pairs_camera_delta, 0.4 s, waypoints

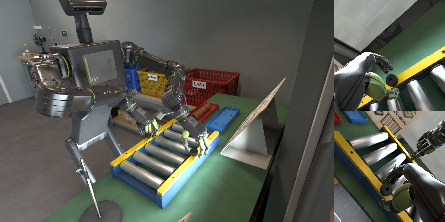R -88 104 883, 6 90 43, 95 8 -30, 46, tips 15 16 124, 24 77 125, 6 77 125, -10 40 66, -21 39 60. L 106 154 744, 7 90 43, -79 -21 58, 46, tips 15 -16 124, 23 -77 125, 7 -77 125, -10 -41 66, -22 -39 60. Base. Camera 562, -6 -90 -43

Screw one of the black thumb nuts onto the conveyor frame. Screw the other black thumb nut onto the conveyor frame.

R: position x=+1 y=+0 z=+1 rotation rx=+0.3 ry=+0.3 rz=+0.1 grip=-1 thumb thumb_x=+0 thumb_y=+0 thumb_z=+0 index index_x=+0 index_y=-1 index_z=+0 middle middle_x=+0 middle_y=-1 middle_z=+0 ring ring_x=+0 ring_y=+0 ring_z=+0 little little_x=+0 little_y=+0 little_z=+0 | L: position x=+1 y=+0 z=+2 rotation rx=+0.0 ry=-0.1 rz=+0.0 grip=+1 thumb thumb_x=+0 thumb_y=+0 thumb_z=+0 index index_x=+0 index_y=+0 index_z=+0 middle middle_x=+0 middle_y=+0 middle_z=+0 ring ring_x=+0 ring_y=+0 ring_z=+0 little little_x=+0 little_y=+0 little_z=+0 | base forward=+0 left=+0 turn_left=+0.0
